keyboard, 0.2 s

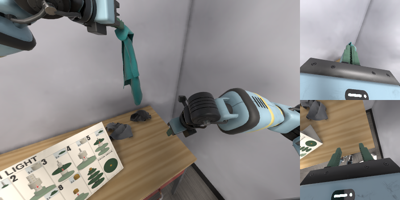R 113 366 290, -15 92 37, 92 0 38, 55. L -102 -18 412, 34 22 91, 94 0 -35, 3. Base. Head -6 34. Camera 1452, 0 57 82, 100 0 0

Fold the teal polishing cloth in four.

R> a10 r9 w6 i4 q2 j3 x2 L> f3 w1 q3 x3
